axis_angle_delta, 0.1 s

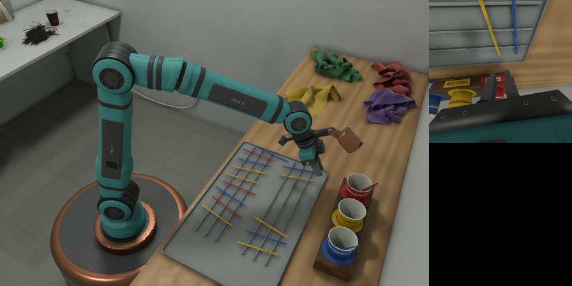R 561 529 76, 39 27 -88, -57 82 -1, 19. Camera 1030 -277 977, -59 46 -67, 61 79 0

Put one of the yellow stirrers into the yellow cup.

position: -0.9 -0.2 -3.8; rotation: -0.46 0.74 0.50 5.0
